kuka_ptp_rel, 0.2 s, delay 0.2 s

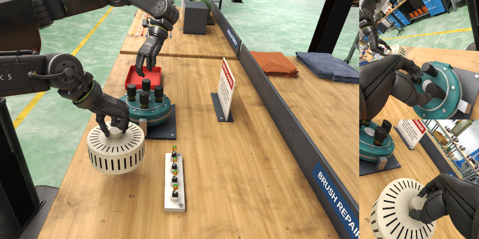R joints 115 58 -116 117 84 -46 28, 507 -170 1037, 0 0 -100, 82 58 0, 15, tips 12 21 104, 13 59 105, 6 38 53, -9 36 47, -18 35 43. L joints 108 47 -108 92 137 -72 -73, 486 155 1056, 0 0 -100, 31 95 0, 39, tips 13 -14 104, 20 -65 105, 5 -66 105, -8 -33 56, -18 -33 50. Torso joints 729. Base. Camera 731 -655 1435, -12 82 -56, 98 19 7

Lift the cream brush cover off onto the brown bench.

R: PTP_REL {A1 -2.30, A2 -0.47, A3 -0.66, A4 -0.54, A5 -3.18, A6 1.72, A7 1.65}
R: GRIP(0.0)
L: PTP_REL {A1 0.01, A2 0.00, A3 0.02, A4 0.05, A5 -0.02, A6 0.02, A7 0.05}
L: GRIP(39.5)
